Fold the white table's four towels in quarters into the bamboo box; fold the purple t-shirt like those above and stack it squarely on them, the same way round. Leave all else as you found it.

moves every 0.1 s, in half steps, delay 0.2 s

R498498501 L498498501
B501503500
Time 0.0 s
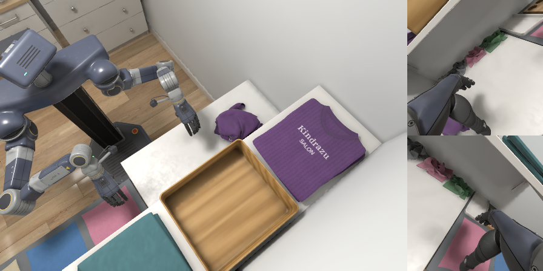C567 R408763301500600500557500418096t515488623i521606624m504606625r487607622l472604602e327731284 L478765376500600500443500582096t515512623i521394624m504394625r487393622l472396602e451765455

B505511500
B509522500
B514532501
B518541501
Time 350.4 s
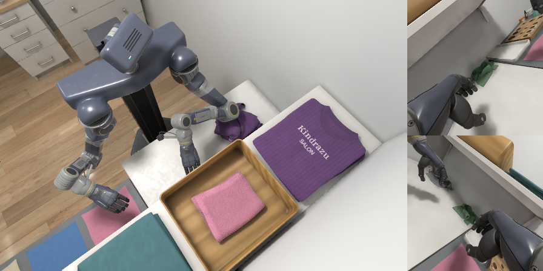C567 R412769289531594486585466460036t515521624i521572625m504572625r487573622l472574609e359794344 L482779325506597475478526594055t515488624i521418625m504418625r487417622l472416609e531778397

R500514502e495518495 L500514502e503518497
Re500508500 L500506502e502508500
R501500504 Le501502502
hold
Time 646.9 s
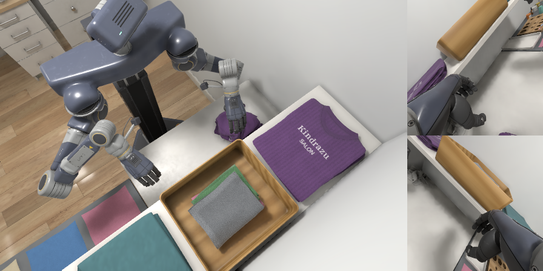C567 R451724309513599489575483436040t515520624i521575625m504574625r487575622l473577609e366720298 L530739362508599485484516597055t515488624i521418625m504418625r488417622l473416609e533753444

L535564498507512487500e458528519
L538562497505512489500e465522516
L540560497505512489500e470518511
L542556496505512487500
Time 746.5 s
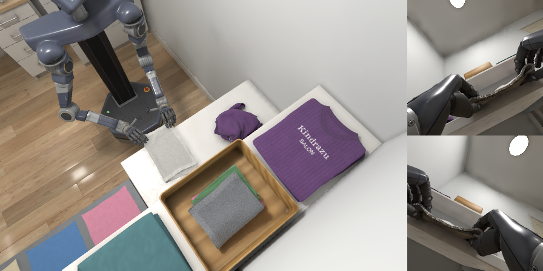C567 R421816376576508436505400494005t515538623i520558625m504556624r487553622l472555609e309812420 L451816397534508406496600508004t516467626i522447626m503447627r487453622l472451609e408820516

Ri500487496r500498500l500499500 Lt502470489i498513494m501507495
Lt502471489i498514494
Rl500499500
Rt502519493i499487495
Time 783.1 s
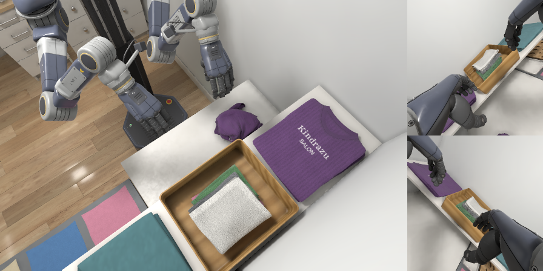C567 R466664333511599491574486434060t515510625i521584626m504584625r487586622l472587609e385671350 L508664361504599487466514593060t515491624i521416625m504416625r488415622l472413609e462680413

hold
hold
hold
hold
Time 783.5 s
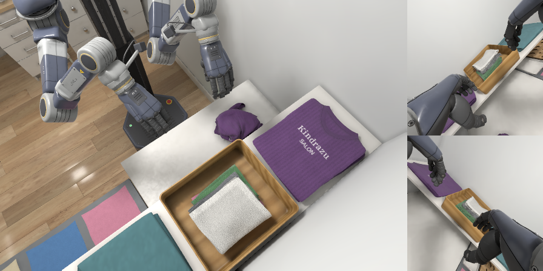C567 R466664334511599490574485434060t515510625i521584626m504584625r487586622l472587609e385671350 L507663363504599487466514593060t515491624i521416625m504416625r488415622l472413609e462680413

hold
R500500502 L500500502
R499506506e500510500 L499508506e500510500
R498520508e502524500 L498520508e502522500
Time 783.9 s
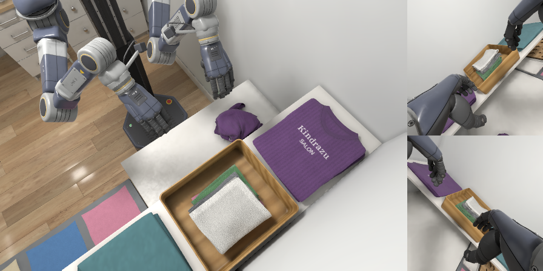C567 R466664333511599490574486434060t515510625i521584626m504584625r487586622l472587609e385671350 L508664362504599487466514593060t515491624i521416625m504416625r488415622l472413609e462680413

R499534506e502536500 L499532506e502534500
R500544502e500544502 L500544502e501542502
R500546500e498544501 L500548500e499546504
R501540502e500540500 L501542502e500540502
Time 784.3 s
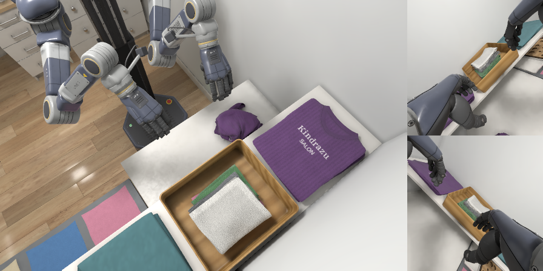C567 R466671334511599490574486434060t515510625i521584626m504584625r487586622l472587609e384678350 L507671363504599487466514593060t515491624i521416625m504416625r488415622l472413609e461687413

R499534504e502536500 L501534504e502536499
R499534506e502538500 L499532504e502536499
R499536504e500538500 L499536504e502538499
R499538504e502540500 L499538504e502540500
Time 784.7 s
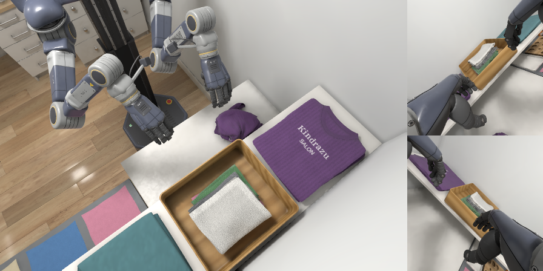C567 R466680334511599490574486434060t515510625i521584626m504584625r487586622l472587609e384687350 L507680362504599487466514593060t515491624i521416625m504416625r488415622l472413609e461696413

R500538502e502540500 L500538502e502538500
R501536502e502536500 L501536502e500536498
R501538502e500538500 L501538504e500538498
R499538504e502540500 L499538504e502540499
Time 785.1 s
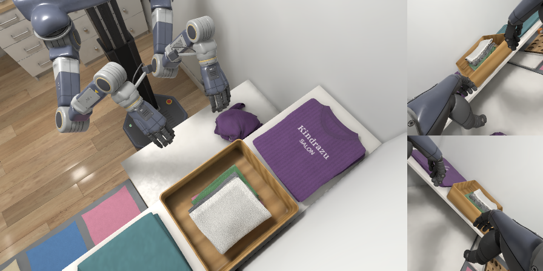C567 R466689334511599490574486434060t515510625i521584626m504584625r487586622l472587609e384696350 L507689362504599487466514593060t515491624i521416625m504416625r488415622l472413609e461705413

R499538504e502542500 L499540504e502542500
R499536504e502540500 L499538504e502538500
R499532504e502534499 L500532502e502534499
R499524504e503526497 L500522502e503526495
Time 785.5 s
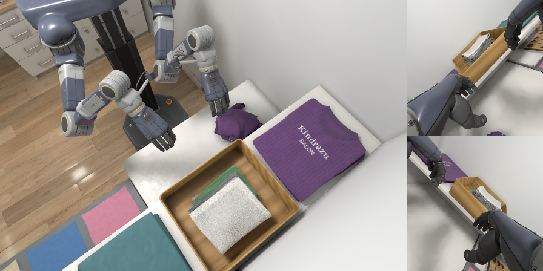C567 R466698334511599490574486434060t515510625i521584626m504584625r487586622l472587609e384705350 L507698362504599487466514593060t515491624i521416625m504416625r488415622l472413609e461714413

R500510502e502516499
Re502504500 L499500504
hold
L499502504
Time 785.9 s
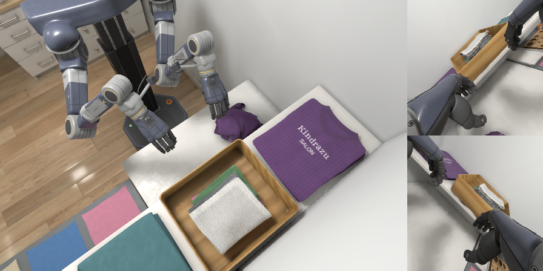C567 R466701334511599490574486434060t515510625i521584626m504584625r487586622l472587609e385708350 L507701362504599487466514593060t515491624i521416625m504416625r488415622l472413609e462717413

hold
Rr500499500l500499500
R503506505 L505506505
R504512509500496500500t500501500i500499500m500499500r500498500l500499500 L510514511
R506522518499492498500t500505500i500498500l500499500 L518528519500502500500
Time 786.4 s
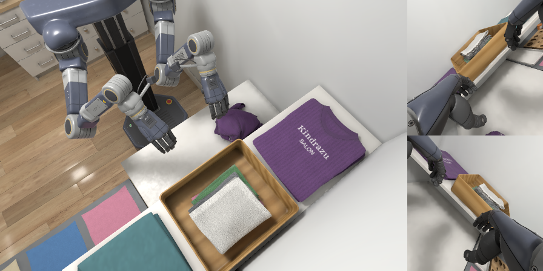C567 R466701334511599490574486434060t515510625i521584626m504584625r487585622l473587609e385709350 L507701362504599487466514593060t515491624i521416625m504416625r488415622l472413609e462718413

R509534523499490498500t500501500m500498500l500498500 L528540528
R512548528499488498500t500504500i500498500r500499500 L536554531502502500500
R513554530497486497500t500501500m500498500r500498500l500498500 L543562535502502500500
R513556530497486497500t500505500i500497500 L544564538502504500500
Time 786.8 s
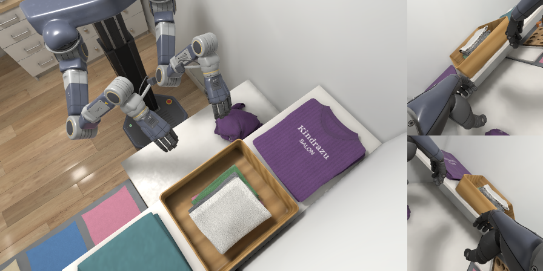C567 R468708337513599491578484439056t515512625i521582626m504583625r487584622l473585609e383716352 L512709367504599487467514593060t515491624i521416625m504416625r488415622l472413609e464724416

R515556532499486496500t500501500i500498500m500498500l500498500e485544519 L544564540
R515556532499486496500t500504500i500498500r500498500 L544566540502502500500
R513556532499484498500t499500500i500498500m500498500l500498500 L544566538502502500500
R513556532499484498500t500504500i500497500r500497500 L542564537502504500500e510528525
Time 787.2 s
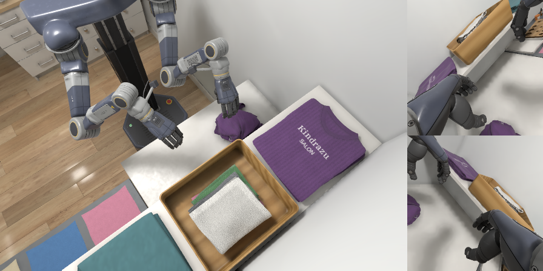C567 R471721344516598491583481448050t515515625i521580626m504581625r487582622l473582609e380726357 L522723375504599488469512594060t515491624i521416625m504416625r488415622l472413609e468733422

R513556532499486496500t500501500i500498500m500498500l500498500 L542564537
R513558530497486495500t500504500i500498500r500497500l500498500 L542564537500502500500
R513558530497484497500t500501500m500497500r500497500l500497500 L542566537502502500500
R513556530499484498500t500503500i500497500m500499500l500498500 L542564537502504500500
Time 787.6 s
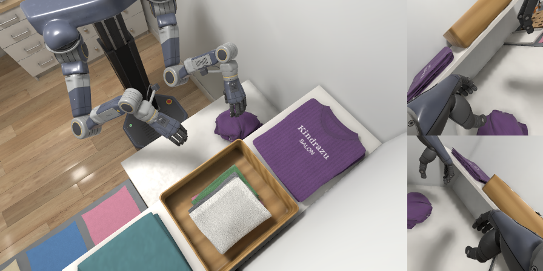C567 R474733351520598491588478458046t515518625i521577626m504579625r487579622l473580609e377736363 L532738383503599490471511595060t515491624i521416625m504416625r488415622l472413609e470740429

R513556530499486496500t500500499i500498500m500497500r500498499l500498500e485530527 L544564538
R512552528499488496500t500499500 L541560535500502498500
R510544525499488498500t500499500m500497500r500499500 L532552530502502499500
R506532518499492498500 L523536522502502500500
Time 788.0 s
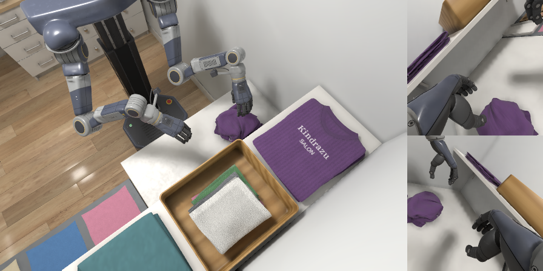C567 R477745356523597492592476468041t515520624i521575626m504577625r488576622l473578609e374741368 L540751390502600490473510596060t515491624i521416625m504416625r488415622l472413609e473744433

R502520511499496498500 L515522514
R501510506 L506510508
R500502502500498500500
hold
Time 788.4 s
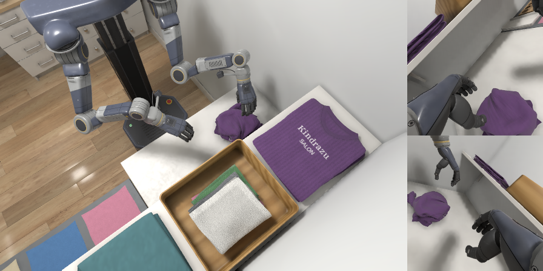C567 R479753360525597493593474474041t515519624i521575626m504574625r488575622l473577609e372746373 L546760395502600492474509596060t515491624i521416625m504416625r488415622l472413609e475746437

hold
hold
hold
R498498501 L496498499
hold
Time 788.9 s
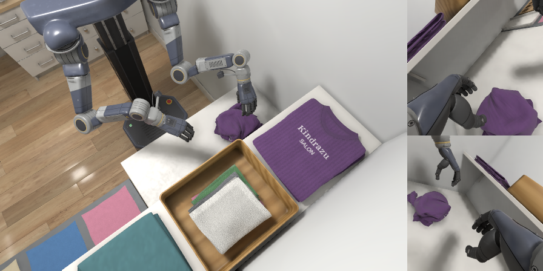C567 R479753360525597493593474475041t515519624i521575626m504574625r488575622l473577609e372746373 L546760395502600492474509596060t515491624i521416625m504416625r488415622l472413609e475746437

hold
hold
L498502508500498500500
L498506516500494500500r500502500l500502500
L499512529500488500500t500494500i500504500m500502500e483510510
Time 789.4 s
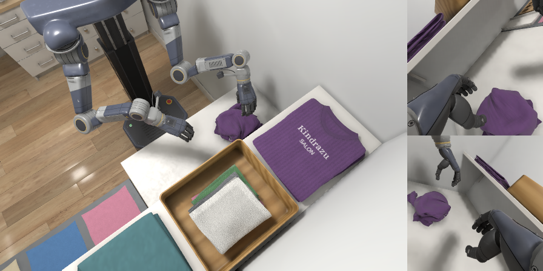C567 R479753360525597493593474475041t515519624i521575626m504574625r488575622l473577609e372746373 L546760395502600492474509596060t515491624i521416625m504416625r488415622l472413609e475746437

L498520541500482500500t500497500i500503500m500503500r500503500l500502500e475518519
L496528549500478500500t500494500i500504500m500502500e470526530
L498534551500476500500t500499500i500501500m500503500r500502500l500502500e469528536
L499538547500474500500t500494500i500503500m500501500e466528539
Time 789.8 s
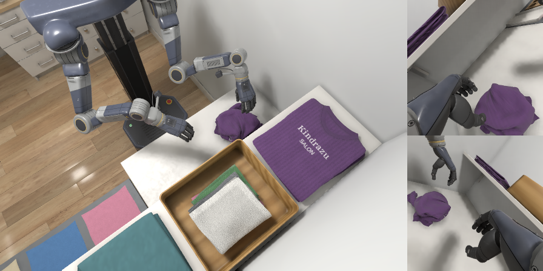C567 R479753360525597493593474475041t515519624i521575626m504574625r488575622l473577609e372746373 L546763400503600492466509594055t515488625i521419625m504417625r488417622l472415609e472749440

L500542543500474500500t499500500i500501500m500502500r500502500l500502500e465528541
L499544539500476500500t500495499i500503500e469524544
L498546533500480500500t500502500i500499500e471522544
L497550528500484498500i500499500e474518545
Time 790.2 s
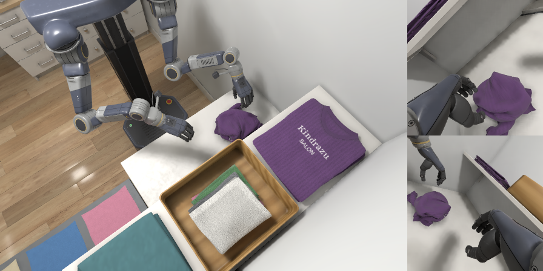C567 R479753360525597493593474475041t515519624i521575626m504574625r488575622l473577609e372746373 L546773412505600493446509584048t515484625i521421625m504420625r488420622l472418609e462757451

L500552527500486498500
L499550522500488500500
L498546518500488500500
L498532510500492500500
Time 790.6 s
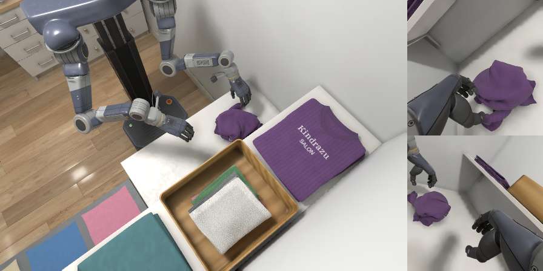C567 R479753360525597493593474475041t515519624i521575626m504574625r488575622l473577609e372746373 L546783417506600493437509577050t515485625i521421625m504420625r488420622l472418609e458760459

L499518506500496500500
L499508504
hold
hold
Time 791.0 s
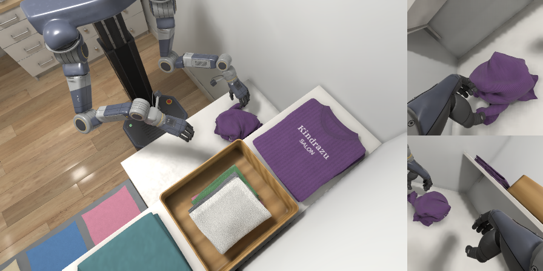C567 R479753360525597493593474475041t515519624i521575626m504574625r488575622l473577609e372746373 L546791420506600494432509573050t515485625i521421625m504420625r488420622l472418609e456761466

L501502502
L503508505502502500500t500499500l500501500
L509514506501502502500i500501500m500501500
L514520510503504503500i500500501m501500500r500501500
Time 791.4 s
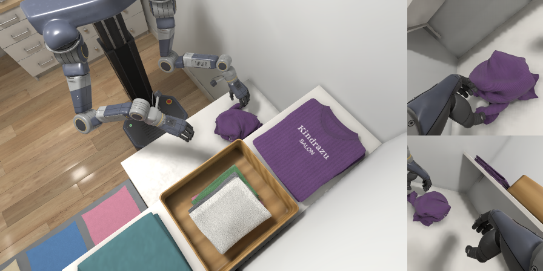C567 R479753360525597493593474475041t515519624i521575626m504574625r488575622l473577609e372746373 L546792420506600494433509573050t515485625i521421625m504420625r488420622l472418609e456761466

L516526510505506505500t500494499i500503500m500501500
L514530510505506505500t500499500i500502500m500502500r500502500l500501500
L511534507505506503500t500494499i500504499
L505534505505504503500t500501500i500501500m499500500l500502500
